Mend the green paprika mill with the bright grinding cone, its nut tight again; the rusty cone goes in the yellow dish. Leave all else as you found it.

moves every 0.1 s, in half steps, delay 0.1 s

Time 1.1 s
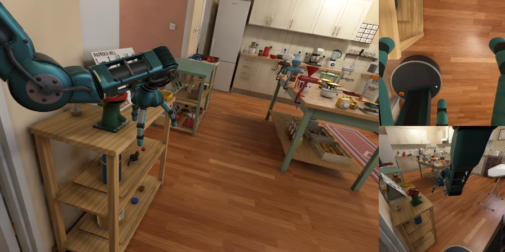C526 R479580403511599513577500436148t500416653i573542653m427542653e438532341

hold
B500500498
B501500494
B502500487
B502500480
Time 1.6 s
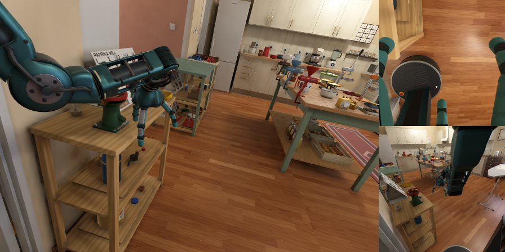C526 R481580402511599513576500434148t500416653i573542653m427542653e439532341

B503500473
R501500498 B504500467
B505500461
B506500456
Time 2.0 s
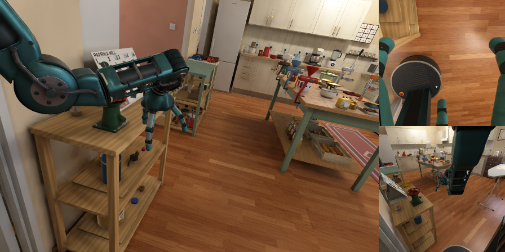C526 R490580397512599512570500429148t500416653i573542653m427542653e442532340

B506500450
R502500501 B507500445
B507500440
R501500498 B508500436
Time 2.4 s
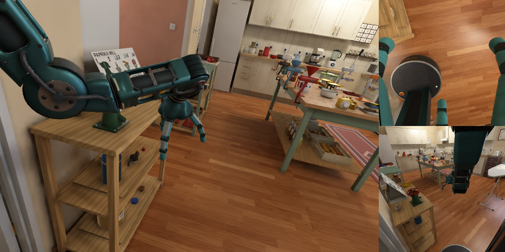C526 R505580386514599510558500419148t500416653i573542653m427542653e448532337

B509499431
B509499427
B509499425
B510499423
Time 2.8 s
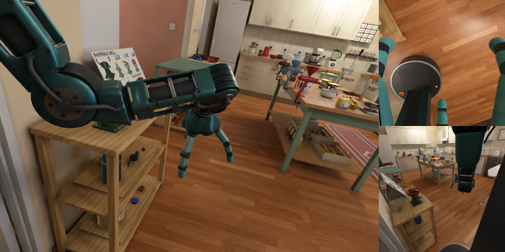C526 R525580364516599506537500407148t500416653i573542653m427542653e459532329

B511499420
B510499417
B510499415
R501500498 B511499415
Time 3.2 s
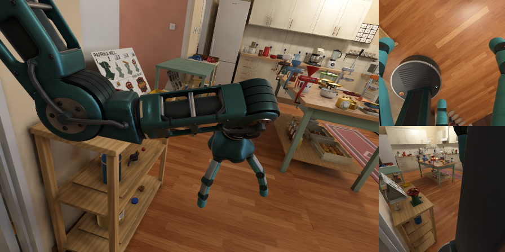C526 R539580338517599502513500401148t500416653i573542653m427542653e466532320

B511499415
B511499414
B510499415
B510499416
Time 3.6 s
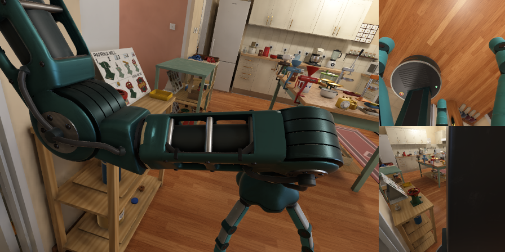C526 R546580311517599498491500400148t500416653i573542653m427542653e471532311

B510499418
B510499420
B510499423
B509499426
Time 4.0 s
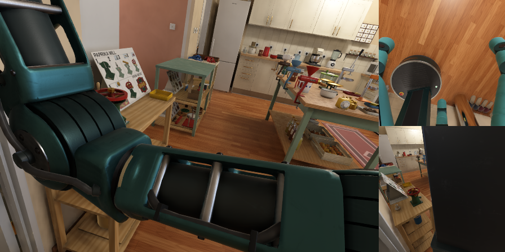C526 R547580280516599494467500406148t500416653i573542653m427542653e474532299

B509499430
B508499434
R499498502 B508499438
B507499442
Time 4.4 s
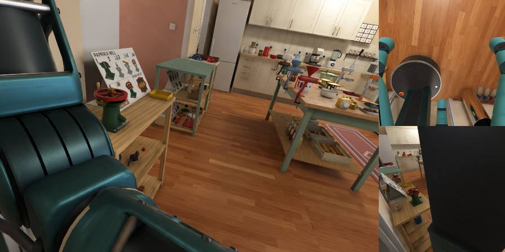C526 R541580256514599491448500415148t500416653i573542653m427542653e474532289

B506499448
B506499453
B505499459
B504499464
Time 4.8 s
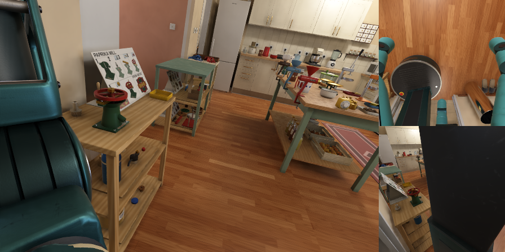C526 R534580238513599489435500424148t500416653i573542653m427542653e472532281

R502500501 B504499470
B503500476
B502500483
R501500503 B501500490
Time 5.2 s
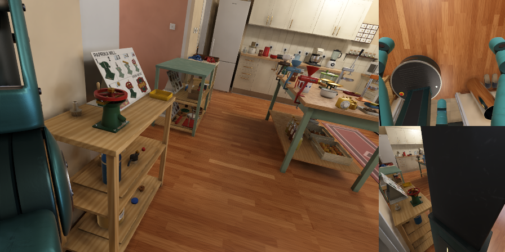C526 R529580229512599488429500430148t500416653i573542653m427542653e471532276

hold
B502500502
B507500508
B512500516
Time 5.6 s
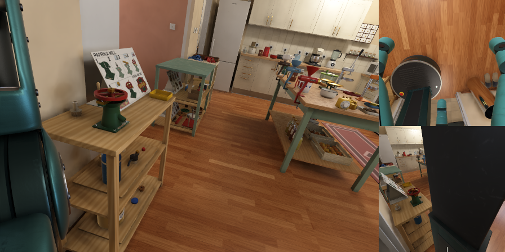C526 R529580229512599488429500430148t500416653i573542653m427542653e471532276

B517500524
B522500530
B527501537
R503500502 B531501543
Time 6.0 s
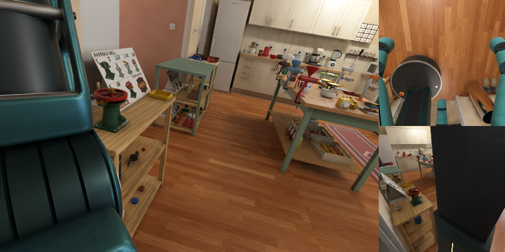C526 R542580235513599489433500426148t500416653i573542653m427542653e480532278

B535501548
B539502553
B543503560
B547503563
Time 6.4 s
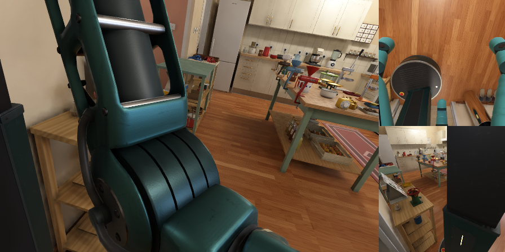C526 R568580252514599491445500417148t500416653i573542653m427542653e499532285

B551503566
B554504571
R502500504 B557504575
B560505577
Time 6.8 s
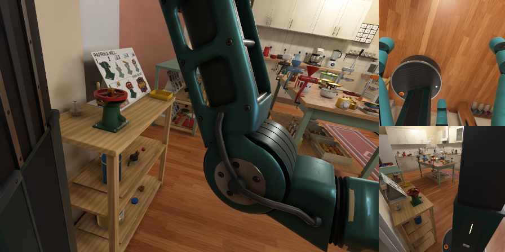C526 R600580281516599494463500407148t500416653i573542653m427542653e524532299

B562505579
B563505581
B565506582
B566506584
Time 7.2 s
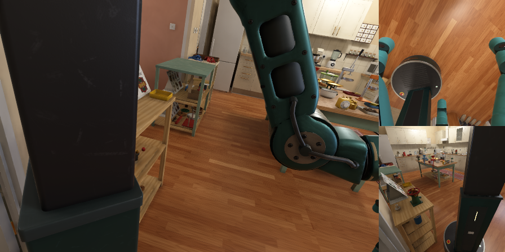C526 R632580331517599498489500401148t500416653i573542653m427542653e557532331

B567506583
B566506582
B567506583
B567506583
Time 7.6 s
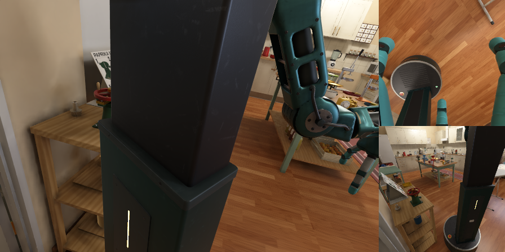C526 R648580377517599502512500401148t500416653i573542653m427542653e572532355

B566506583
B565506581
B564506579
B561505576
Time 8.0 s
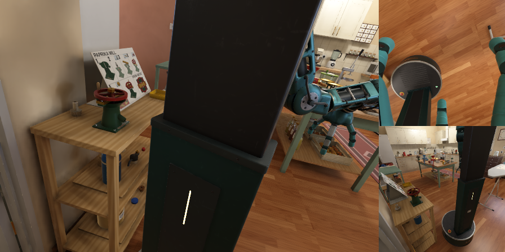C526 R653580438515599506539500408148t500416653i573542653m427542653e587532401

B559505573
B556505570
B554505567
B551504562
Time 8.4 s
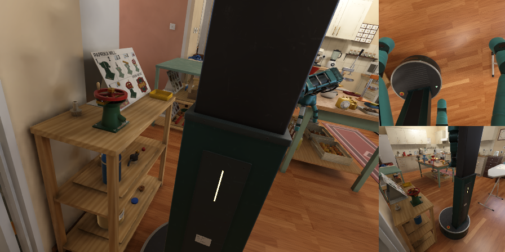C526 R644580485514599510559500419148t500416653i573542653m427542653e588532434

B547504556
R499500497 B543503552
B539503546
B536502541
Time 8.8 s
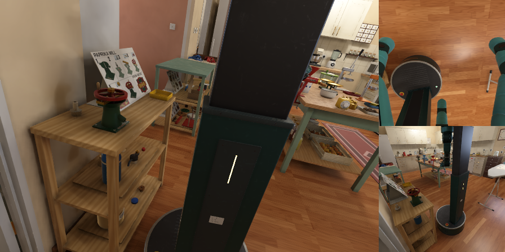C526 R629580520512599512572500431148t500416653i573542653m427542653e584532460

R499498497 B532502534
B527502528
B522501522
B517501516
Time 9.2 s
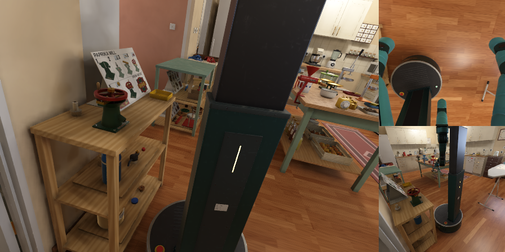C526 R619580539511599513579500438148t500416653i573542653m427542653e580532473

R503498495 B512501512
B508501508
hold
B500501507
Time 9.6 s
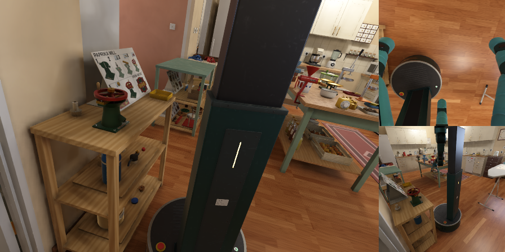C526 R615580545510599514581500441148t500416653i573542653m427542653e578532480

B499501519
R497498501 B500501535
B500501546
B500501555
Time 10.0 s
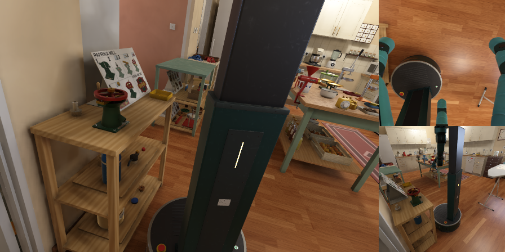C526 R608580549509599514584500446148t500416653i573542653m427542653e575532482

B500501563
R498500499 B499501570
B499501574
B499501577
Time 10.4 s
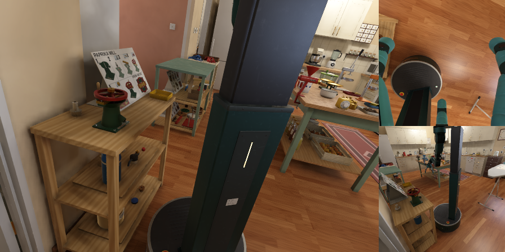C526 R584580558506599516593500463148t500416653i573542653m427542653e566532486

B499501577
B499501575
B499501571
R500500500 B499501565
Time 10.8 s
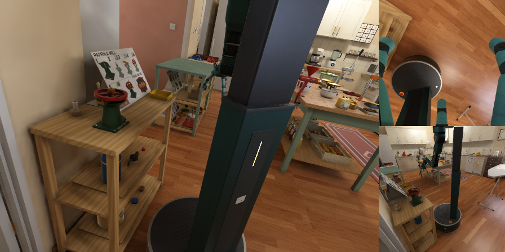C526 R554580563503599517599500485148t500416653i573542653m427542653e553532488

B499501556
B499501546
B499501535
R502500501 B499501523
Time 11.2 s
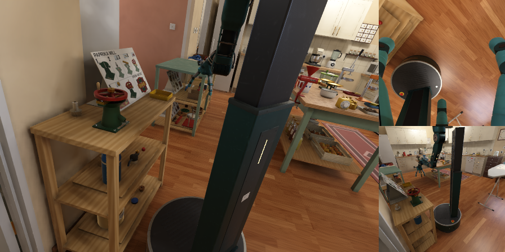C526 R533580562500599517600500501148t500416653i573542653m427542653e543532487

hold
R504500500
hold
hold
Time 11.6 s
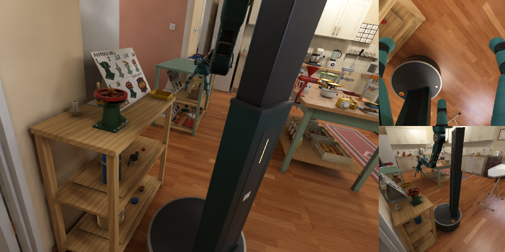C526 R530580561499599517600500504148t500416653i573542653m427542653e541532487

hold
hold
R500496500 B500500500
R500484500e500484500
